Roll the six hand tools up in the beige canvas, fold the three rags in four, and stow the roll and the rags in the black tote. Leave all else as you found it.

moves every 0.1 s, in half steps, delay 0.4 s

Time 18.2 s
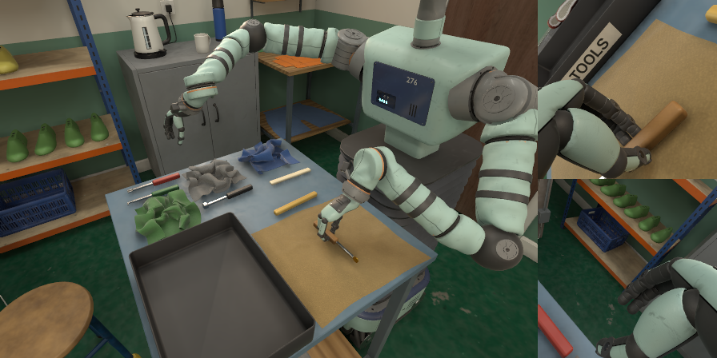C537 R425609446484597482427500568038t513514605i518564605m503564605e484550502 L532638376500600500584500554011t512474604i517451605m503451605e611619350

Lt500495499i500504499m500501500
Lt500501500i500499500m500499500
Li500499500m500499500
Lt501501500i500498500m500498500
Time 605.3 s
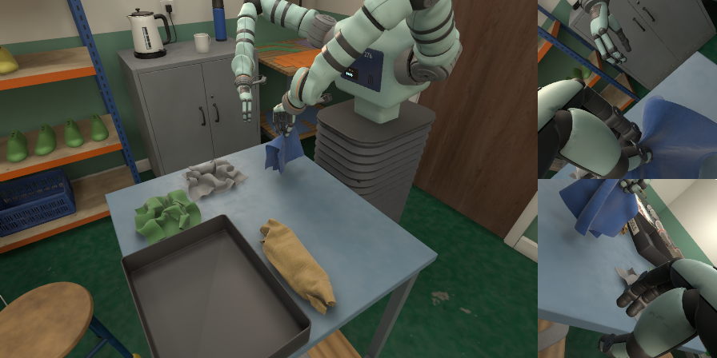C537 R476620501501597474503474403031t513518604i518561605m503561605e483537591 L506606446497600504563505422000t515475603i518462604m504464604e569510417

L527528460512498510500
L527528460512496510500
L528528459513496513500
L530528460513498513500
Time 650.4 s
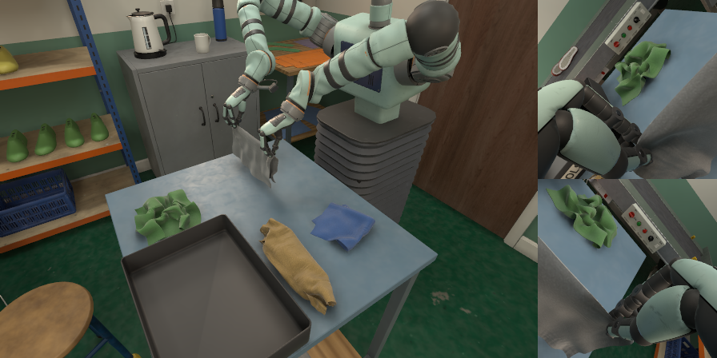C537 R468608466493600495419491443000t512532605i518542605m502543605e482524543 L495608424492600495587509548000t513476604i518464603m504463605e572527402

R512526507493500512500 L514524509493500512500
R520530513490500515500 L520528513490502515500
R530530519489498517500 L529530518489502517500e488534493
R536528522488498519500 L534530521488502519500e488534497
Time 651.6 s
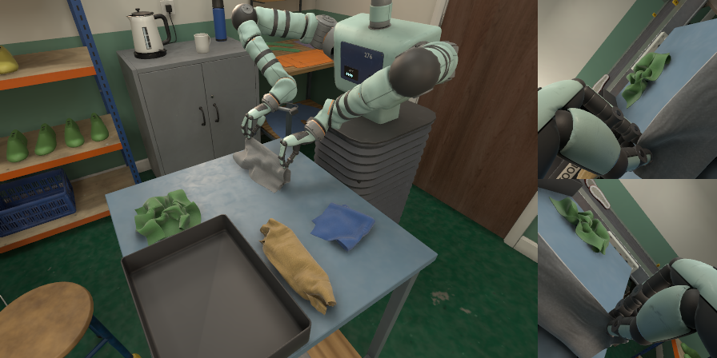C537 R480623474466592479427460445000t513532605i518542606m502542605e475544540 L507623431466592479581540542000t513476604i518464603m504463605e568546397

R536530522491500518500e511606524 L536530522489502517500e528598501
R535528524489498517500e517600530 L536526522489502517500t503471488e533592504
R536524522490498515500t503531485e521590530 L537522521490500515500e535584508
R534520521491500514500e525578528 L534520521491500514500e535572512
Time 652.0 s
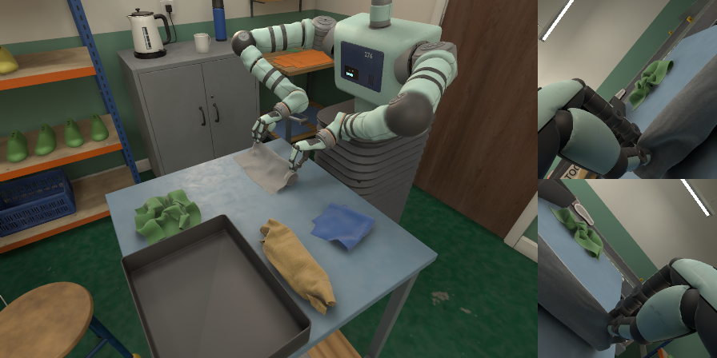C537 R487630478454584471433446449000t513533605i518542606m502542605e473565542 L514630435454584471575554537000t513476604i518464603m504463605e570567395

R526514519494500510500e521556523 L527514517494500510500e529552511
R518510513496500507500e515536514 L519510512496500507500e519532507
R510504506 L510504506
hold
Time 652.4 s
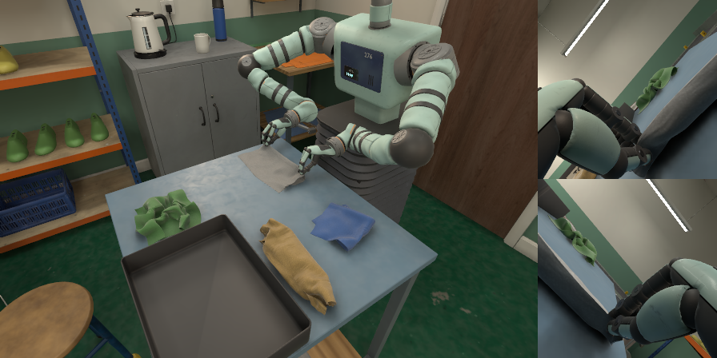C537 R495636483444575464442434453000t513533605i518542606m502541605e478592550 L522636440443574465568567532000t513475604i518464603m504463605e580591396

hold
hold
hold
R499498502
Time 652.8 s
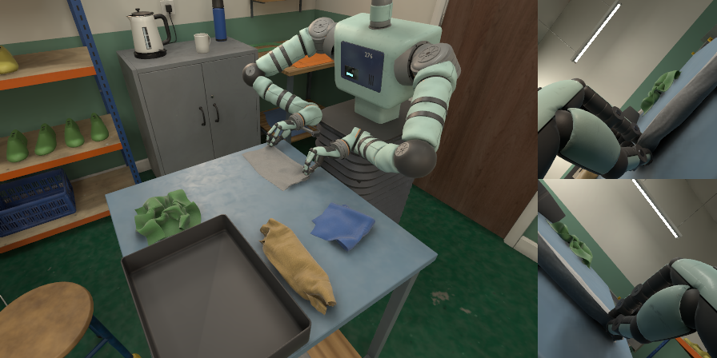C537 R498637484441572463443431455000t513533605i518543606m502541605e480597553 L524637442441572463565569531000t513475604i518463604m504463605e582596397

R499500502
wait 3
R502494501t503526487i498483492m502494497 L502496501t502475490i498512493m501505496
R502492501t501511495i499497498m501504500e501502506 L500494500t501487496i500498500m500494499e506502499
R502490501t500492499i500512500m501513500e502504508 L500492500t500501499i501483502m500479502e510504499
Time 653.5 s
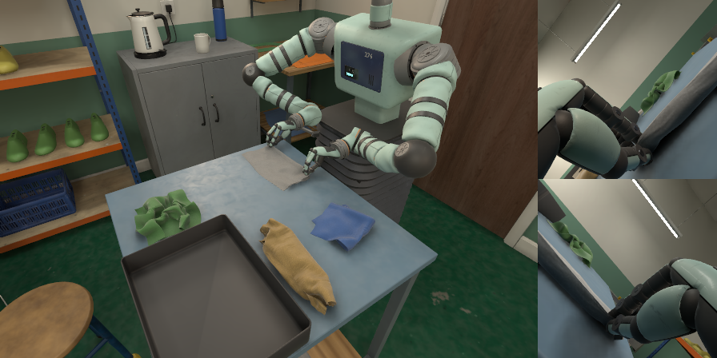C537 R497638484441572463444431455000t513534605i518543606m502541605e480596553 L524637442441572463565569531000t513475604i518463604m504463605e582596397

R502490501t500485499i500517500m500517500e502504508 L502490501t500508500i500478501m500482501e508502498
R502490501t501482500i500517499m500517500e502502508 L502490501t499512501i499479500m501484500e508502498
R502492501t500489500m500510500e500502507 L502492501t500508501i499489500e508502498
Rt500496500i500503500m500503500 Lt500503500i500497500
R499496502m500499500 L503494499
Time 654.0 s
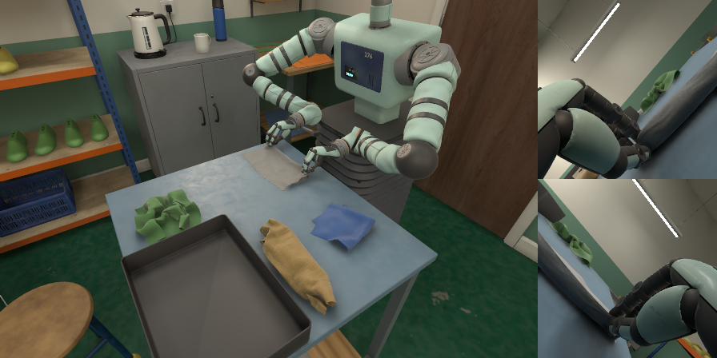C537 R497637484442572463443431455000t512533604i518546606m503547605e480597554 L524637442441572464566569531003t513472603i518457605m503455605e584597397

R496496510 L508496495
R497496517e499500521 L513496491e517498492
R499496521e500502526 L516498489e524498492
R498498522e500500523 L517498487e522496491
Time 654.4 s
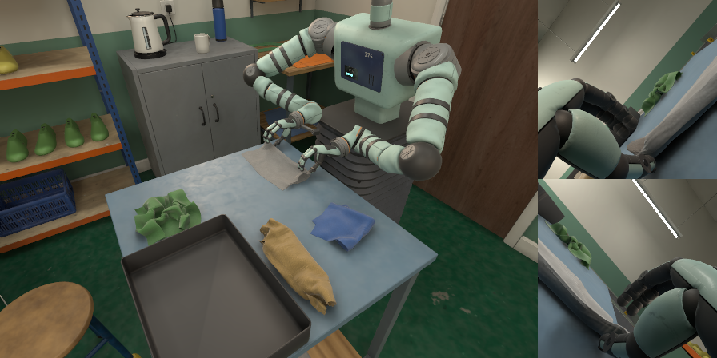C537 R497636484442572463443431455032t513518604i518562605m503562605e481598556 L524636442441572464566569531031t513482604i518439605m504439605e586597397

R496498521e500496523 L517498487e522494491
R494498520e500498523 L515498488e522496491
R496496518e500496523 L515496488e517492492
R496498518e501498522 L515498488
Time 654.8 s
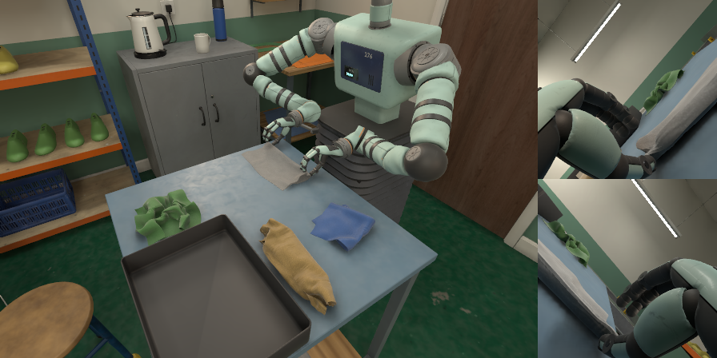C537 R496635487442572463443431455031t513518604i518561606m503561605e480598559 L527635440441572464566569531030t513482604i518439605m504439605e589597395

R499498513e500496512 L510496495
hold
L502498501
hold
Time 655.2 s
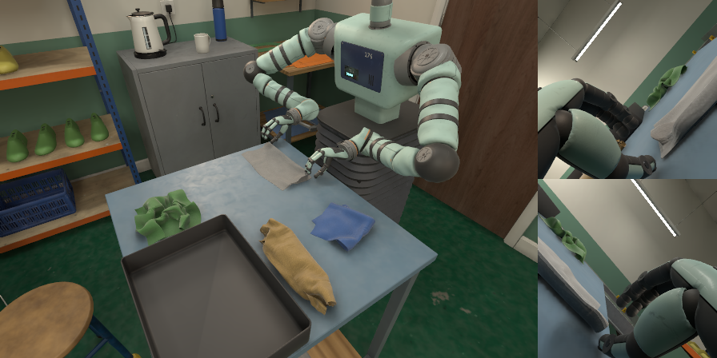C537 R495635492442572463443431455031t513518604i518561606m503561605e480598565 L530635437441572464566569531030t513482604i518439605m504439605e594596393

hold
hold
R497494501500498500500t500496500i500504500m500504500 L498494496501502498500t500504500i500496500m500496500
R494492499502494497500e490476505 L495492492502506497500
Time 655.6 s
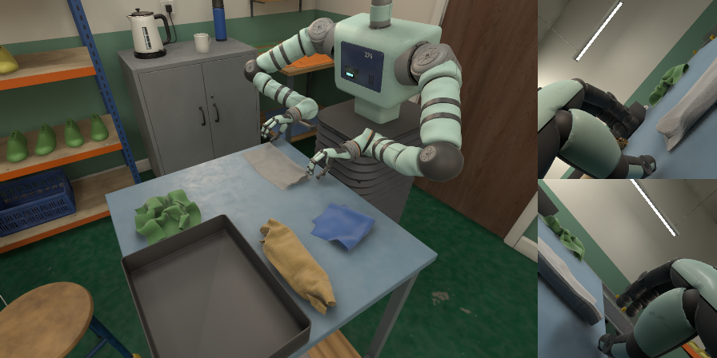C537 R495635493442572463443431455031t513518604i518561606m503561605e480597567 L531635436441572464566569531030t513482604i518439605m504439605e595595393

R488490497504488493500e484460511 L490490489503512495500
R483486497505484492500 L486486484504516493500
R477482495506478490500 L481482481506522490500
R474480493507476488500 L477480476507524488500
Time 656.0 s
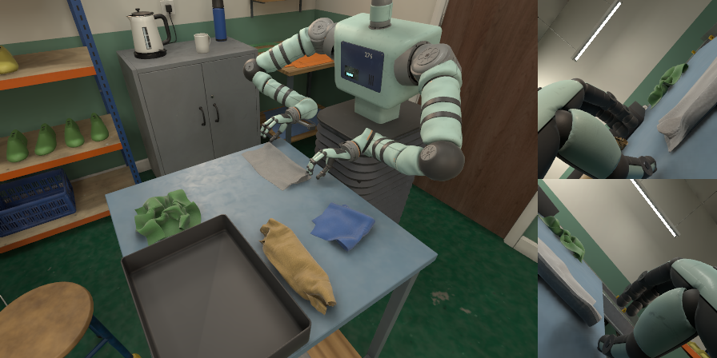C537 R494635493442573463444431454035t513516604i518563606m503563605e480596567 L530635435441573465567568530034t513484604i518437605m504437605e595594392

R471478494509474486500 L477478473509526486500e501392484
R472476492509472486500 L477476473509528486500
R479480492509472486500 L475478480507528485500
R489482491512472489500 L474482488505528484500e520442498
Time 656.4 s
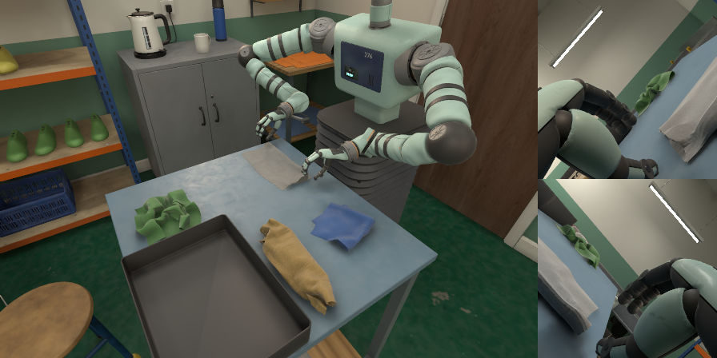C537 R490633492453578459447437443039t513514604i518565606m503565605e475583569 L527633432442578476574563523038t513486604i518435605m504435605e593580388

R500484488514472492500e504446512 L474484500502528485500e511458502
R511486486513472494500e504460505 L474486507500528486500e491458506
R517488485513472494500 L472490511498530485500e478458509
R518490486515472495500 L473490514498530485500
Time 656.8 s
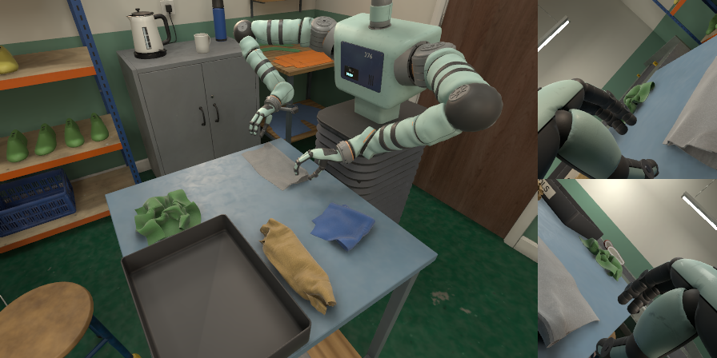C537 R485629489470584456455447429039t513514604i518565606m503565605e472561572 L521629427447584492584554509038t513486604i518435605m504435605e595558385

R518490486514470497500 L473488514498528485500
R520488484514470497500 L474488515498528485500
R520488484517472496500 L474488515497528486500
R520488484515472495500 L473490514497528486500
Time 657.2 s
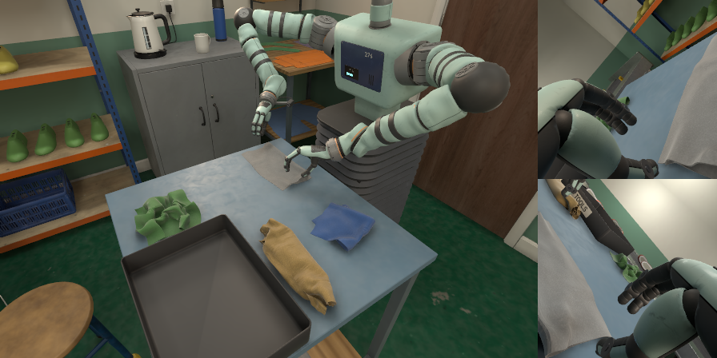C537 R488627486483590460469456415039t513514604i518565606m503565605e473550572 L515627428456590502589544489038t513486604i518435605m504435605e594549386

R520490484515472495500 L473490514497530486500
R518490483514472497500 L473490514497530486500
R522492481514470497500 L473492516495528485500
R524498477514470500500 L475496522494528487500
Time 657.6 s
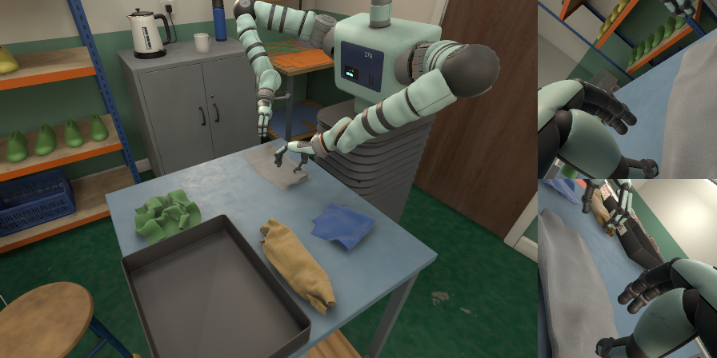C537 R492625483493594468489467406039t513514604i518565606m503565605e474542568 L509625431468594508589533469038t513486604i518435605m504435605e589542389

R525504471513472501500 L475502529493528489500
R528510466513472501500 L474510533493528489500
R530514464514472504500 L474514538492528490500e447522524
R531516463513472506500 L476516539489528491500e449526525
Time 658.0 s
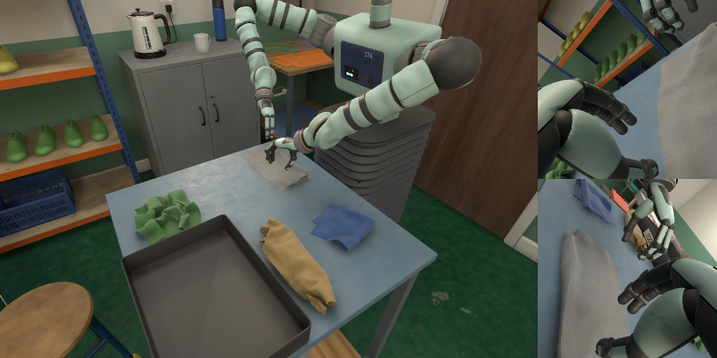C537 R496624479501597478510478403039t513514604i518565606m503565605e475535561 L503624435481598511583522449038t513486604i518435605m504435605e581540392

R530516464511472505500 L477516540489528491500e449522529
R528514466511474505500 L478514538491526492500e448520534
R524510473510478504500 L480510532493522493500
R521508478508482503500 L486508526494518494500
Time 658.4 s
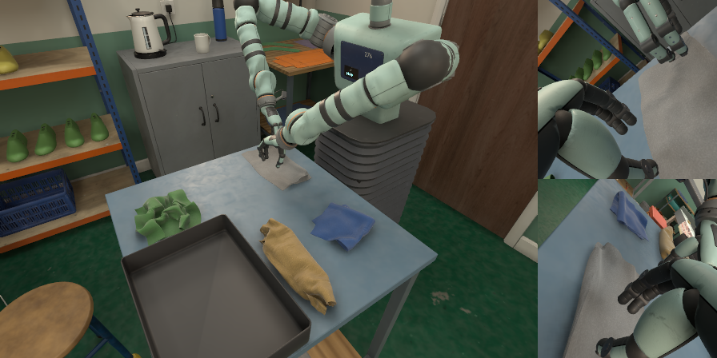C537 R502627471503599489531489406039t513514604i518565606m503565605e477532547 L497627442491599508571512431038t513486604i518435605m504435605e571542397

R515506483505488503500 L491506518495512497500
R511502490503492502500 L495504511497508498500
R507500497 L497500508
R503498499
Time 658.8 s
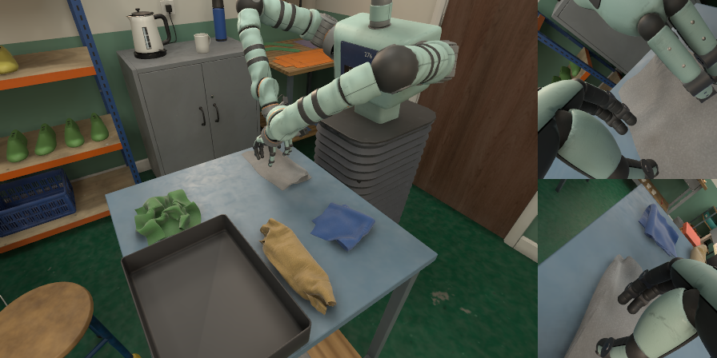C537 R507631465501600498548497412039t513514604i518565606m503565605e481533533 L492631449499600502557502418038t513486604i518435605m504435605e560546403

hold
hold
R502504501 L504502500
R502510501 L504508500
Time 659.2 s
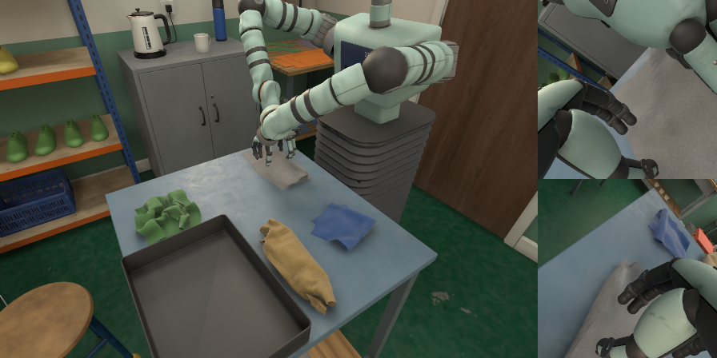C537 R509632462500600500553500415039t513514604i518565606m503565605e483533528 L491632451501600500553500415038t513486604i518435605m504435605e556547407

R502510501 L503512502
R502510501 L502512504
R499512502 L503512502
R499512502 L503510502
R502512501 L503510502
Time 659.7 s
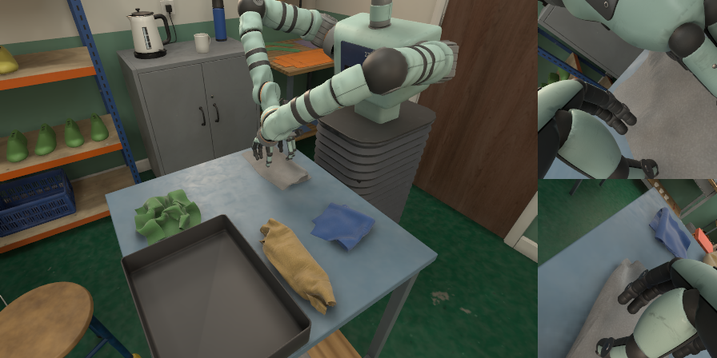C537 R509634462500600500553500415039t513514604i518565606m503565605e482535527 L491634451500600500553500415038t513486604i518435605m504435605e556549406

R502510501 L503512502
R502510501 L503512502
R502510501 L503508502
hold
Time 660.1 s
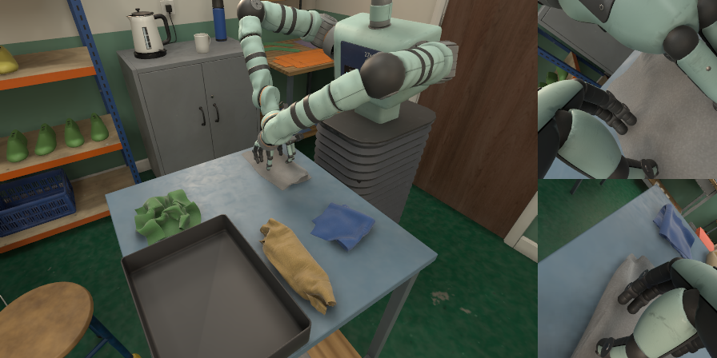C537 R509637462500600500553500415039t513514604i518565606m503565605e482537527 L491636451500600500553500415038t513486604i518435605m504435605e556550407

L503502502
hold
Lt500500501
Rt500503500i500497500m500498500 Lt500497500i500502500m500502500
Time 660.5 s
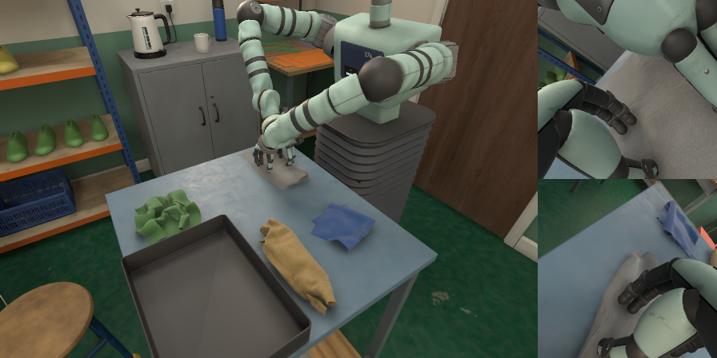C537 R509639462500600500553500415038t513514604i518565605m503565605e481540526 L492639451500600500553500415038t513486604i518435605m504435605e555552407

Rt500506500i500495500m500496500 Lt500495500i500504500m500504500
Ri500495500 Li500504500m500504500
Ri500495500m500496500 Lt500495500i500504500m500504500
Rt500504500i500494500m500496500 Li500504500m500504500
Rt500504500i500494500m500496500 Lt500496500i500504500m500504500
Rt500504500i500494500m500496500 Lt500496500i500504500m500504500
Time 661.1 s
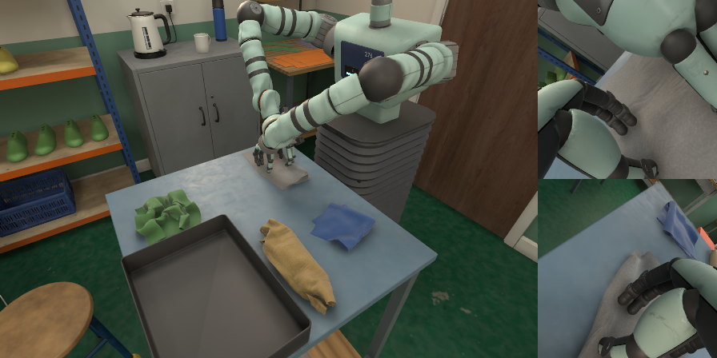C537 R509639462500600500553500415035t513516604i518563605m503563605e481540526 L492639451500600500553500415036t512485604i518437605m504437605e555552407

Rt500504500i500494499m500496500 Lt500496500i500504500m500504500
Rt500504500i500493499m500496500 Lt500495500i500505500m500504500
Rt500504500i500494500m500496501 Li500505500m500504500
Rt500505500i500495500m500496500 Lt500495500i500505500m500505500
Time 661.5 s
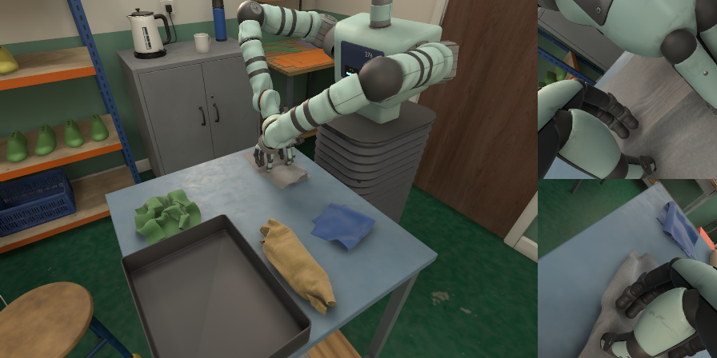C537 R509639462500600500553500415026t513520604i518558606m503558605e481540526 L492639451500600500553500415028t512482604i518441605m504442605e555552407

Rt500506500i500494500m500495500 Lt500495500i500505500m500505500
Rt500506500i500493500m500495500 Lt500495500i500505500m500505500
Rt500507499i500493499m500495500 Lt500494500i500506500m500505500
Rt500507500i500491499m500495500 Lt500494500i500506500m500505500
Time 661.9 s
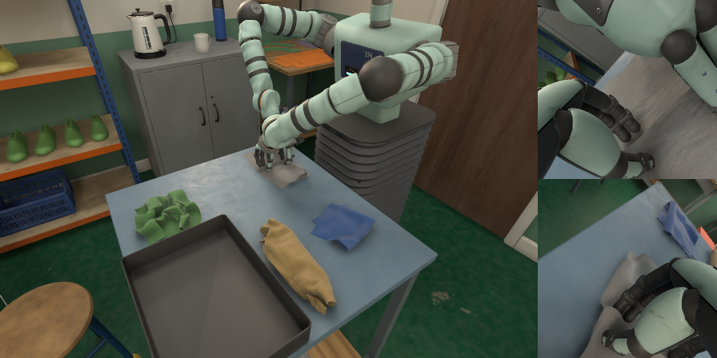C537 R509639462500600500553500415018t513523605i518553605m503553605e481540526 L492639452500600500553500415021t512479605i518445605m504446605e555552407

Rt500507500i500495499m500495500 Lt500493499i500507499m500505500
Rt500504499i500498499m500494500 Lt500493499i500508499m500505500
Rt501502499m500494500 Lt500493500i500508499m500505500
Rt501506498i499496499m500497499 Lt500498500i500507498m500506500
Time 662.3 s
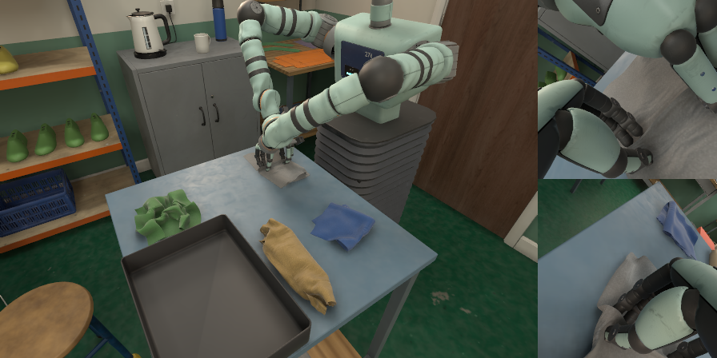C537 R509639462500600500553500415008t512527605i518548606m503547605e481540526 L492639452500600500553500415012t513475605i518450606m504452605e555552407

Rt502518495i499490497m501496497 Lt500495499i500503499m500502499
Rt503528489i498483493m501493495 Lt501483494i498510496m500506497
Rt505534483i498479489m501490493 Lt502472488i497517492m500508495
Lt504467483i497522489m501510494
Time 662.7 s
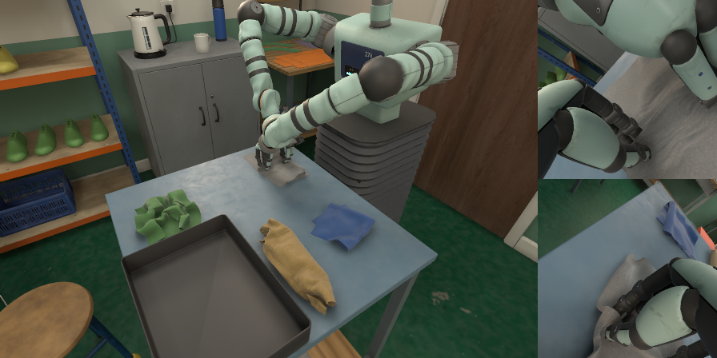C537 R509639462500600500553500415004t512528606i518546606m503543606e481540526 L492639452500600500553500415003t513472605i518456606m504457606e555552407

Rm501489494 Lt504468484
hold
Rm502489494 Lt504468484
hold
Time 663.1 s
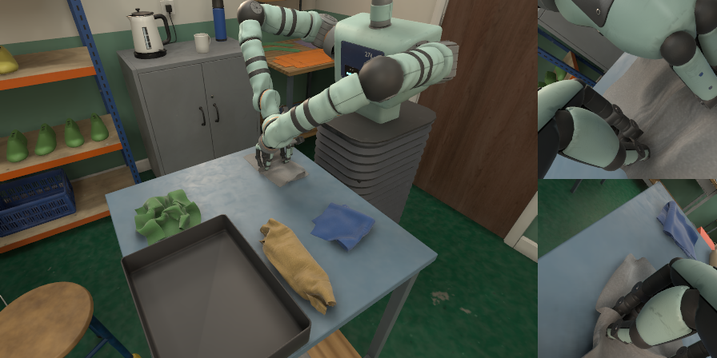C537 R509639462500600500553500415001t512530605i518544606m504543606e481540526 L492639452500600500553500415000t513470605i518458606m503459605e555552407

hold
hold
hold
hold
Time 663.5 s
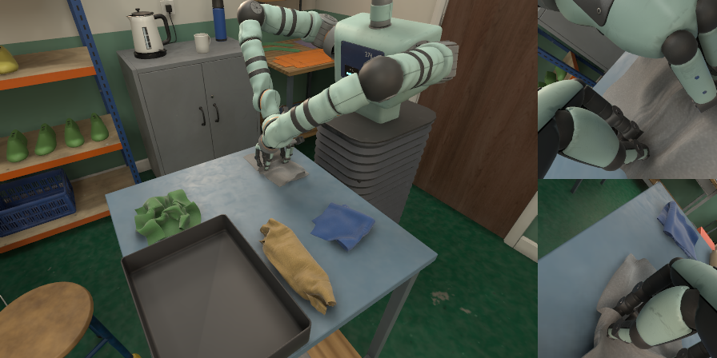C537 R509639462500600500553500415000t511531605i517544606m502544606e481540526 L492639452500600500553500415000t513470605i518458605m502460605e555552407

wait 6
L501502498
hold
hold
R502500501 L502500501
hold
hold
hold
R502494501 L503494499
R502490501 L501488498
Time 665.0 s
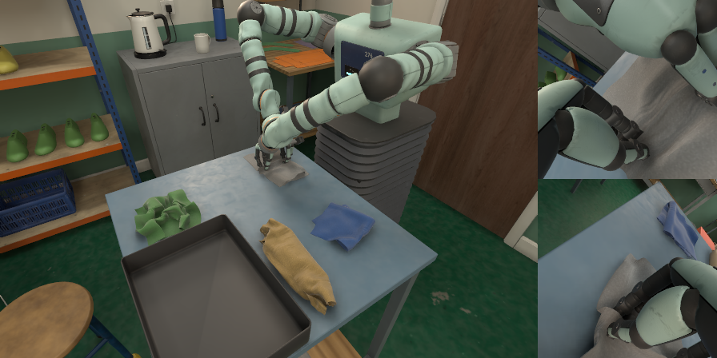C537 R509639462500600500553500415000t512531605i518544606m505544606e481540526 L492639452500600500553500415000t513469605i518458605m502460605e555552407

R502486501 L500486500
R502484501 L503484502
R502484504 L503482502
R502484504 L503484502
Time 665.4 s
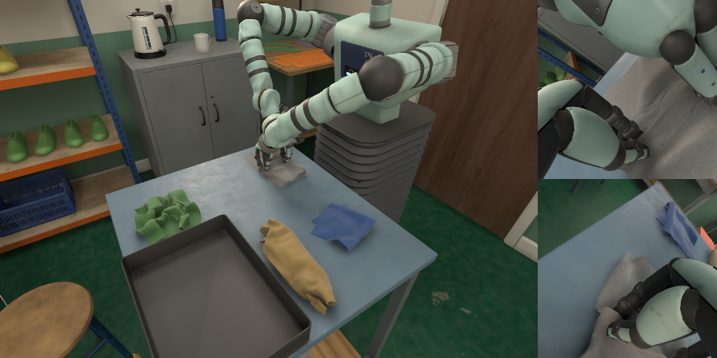C537 R509638462500600500553500415000t512531605i518544606m505544606e482539526 L492639451501600500553500415000t513469605i518458605m502460605e556552407

R502484501 L503484502
R503484499 L502484501
R503482499 L502482501
R503482502 L503482502
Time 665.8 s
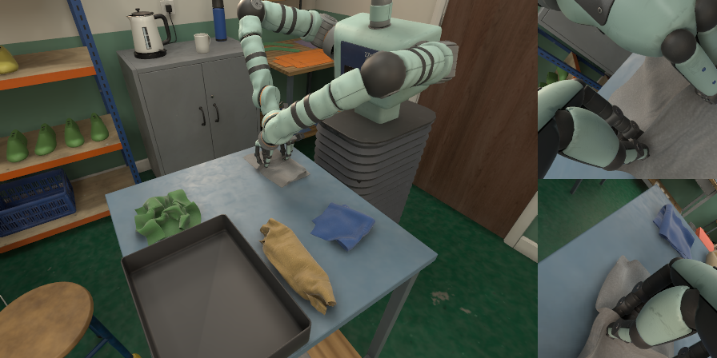C537 R509635462500600500553500415000t512531605i517544606m505544606e482536527 L492635451500600500553500415000t513469605i518458605m502460605e556549406

R505482503 L505482503
R505480503 L505480503
R505480503 L506480501
R506480501e497496508 L506480501
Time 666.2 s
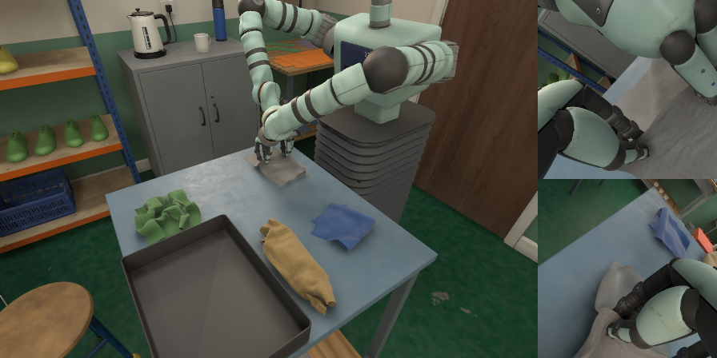C537 R509632462500600500553500415000t512531605i517544606m505544606e483533528 L492632451500600500553500415000t513469605i518458605m502460605e557546406

R506480501e496498510 L505480503
R505480503e501492506 L505480503
R507480504 L506480501
R507482504 L506482501
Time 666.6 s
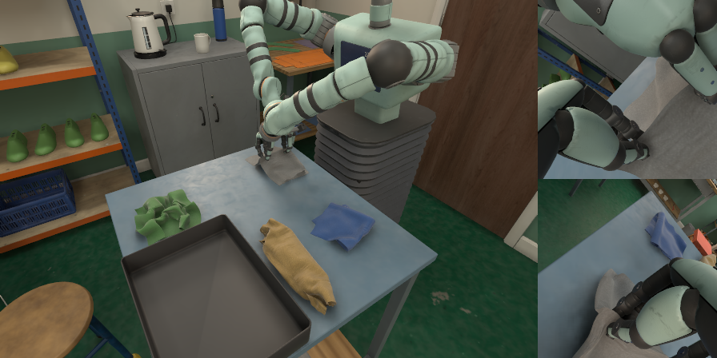C537 R510629463500600500553500415000t512531605i517544606m505544606e484531528 L493629452500600500553500415000t513469605i518458605m502460605e558544406

R506482501 L505482503
R506480501 L505480503
R505480503 L506480501
R505480503 L506480501
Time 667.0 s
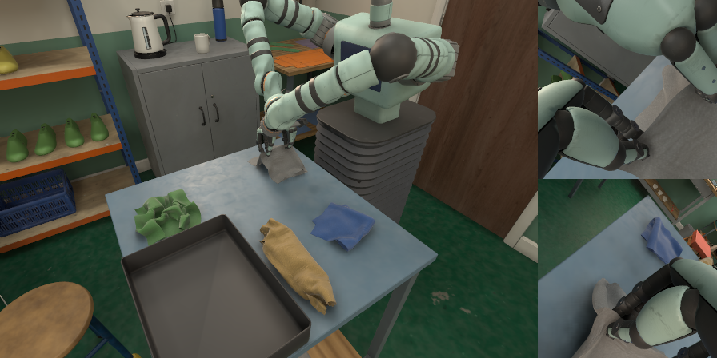C537 R511625463500600500553500415000t512531605i517544606m505544606e484528530 L494625452500600500553500415000t513469605i518458605m502460605e559541406

R505480503 L506480501
R506482501 L506480501
R506482501 L505480503
R507480504 L505480503
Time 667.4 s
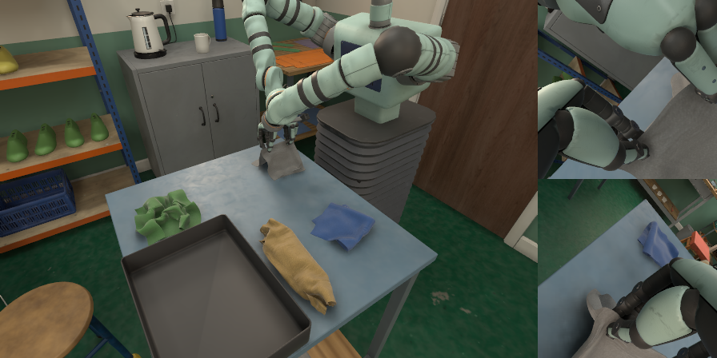C537 R512621463500600500553500415000t512531605i517544606m505544606e485525531 L494621452500600500553500415000t513469605i518458605m502460605e560538406

R507480504 L505482503
R506480501 L506480501
R506480501 L506480501
R505480503 L505480503
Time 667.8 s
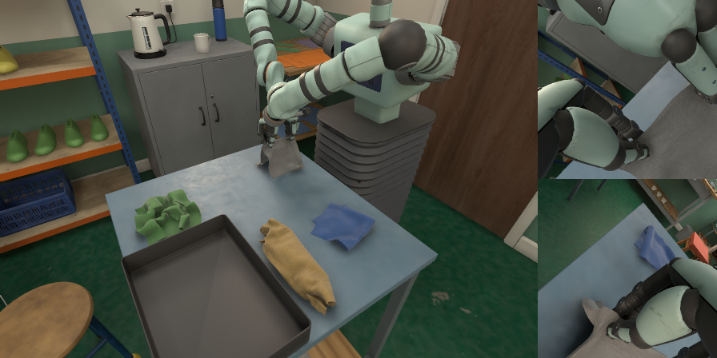C537 R513617463500600500553500415000t512531605i517544606m505544606e487522532 L495617452500600500553500415000t513469605i518458605m502460605e562535406

R505480503 L505480503
R505482503 L505480503
R506482501 L506482501
R506482501 L506484501
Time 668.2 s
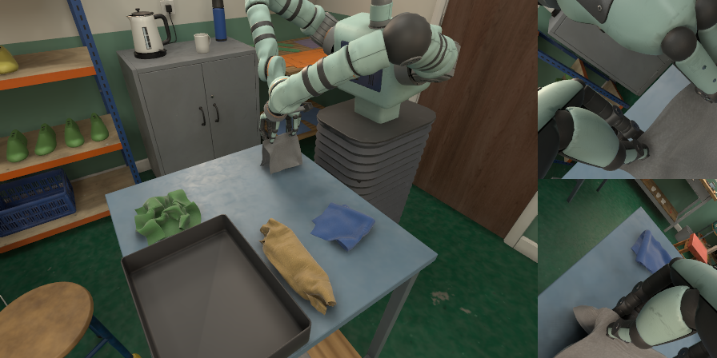C537 R514613464500600500553500415000t512531605i517544606m505544606e488519533 L496613452500600500553500415000t513469605i518458605m502460605e563532406

L503488502
hold
hold
L502498501
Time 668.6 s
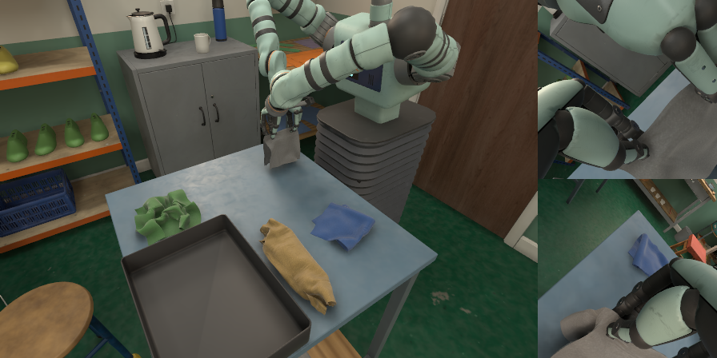C537 R514610464500600500553500415000t512531605i517544606m505544606e489516534 L497610453500600500553500415000t513469605i518458605m502460605e565530406

hold
hold
R503496502
hold
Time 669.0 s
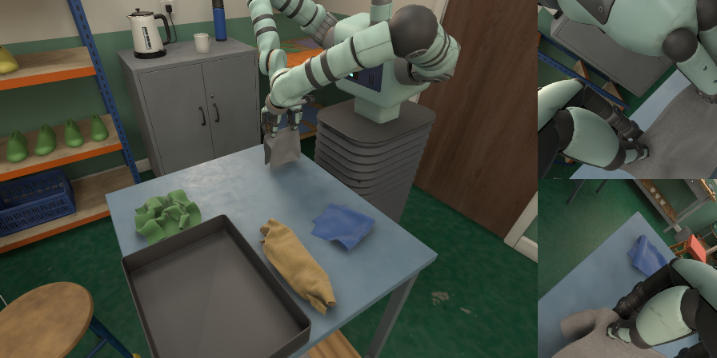C537 R515609464500600500553500415000t512531605i517544606m505544606e490515534 L497609453500600500553500415000t513469605i518458605m502460605e565529406

hold
hold
hold
hold
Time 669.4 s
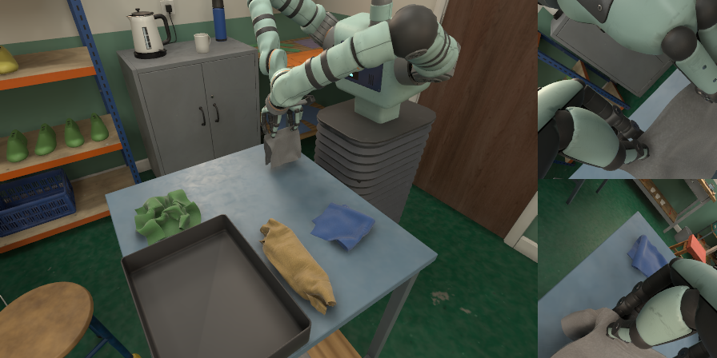C537 R515609464500600500553500415000t512531605i517544606m505544606e490515534 L497609453500600500553500415000t513469605i518458605m502460605e565529406

hold
hold
Re492508505
Re485518509
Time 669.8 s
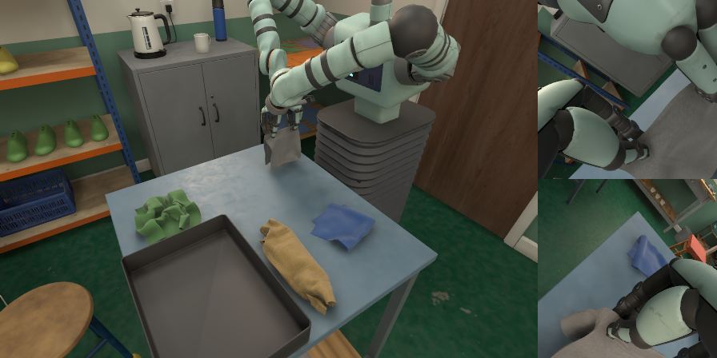C537 R515609464500600500553500415000t512531605i517544606m505544606e490515534 L497609453500600500553500415000t513469605i518458605m502460605e565529406

Re480524513
Re477528514
Re476530516
Re475532517
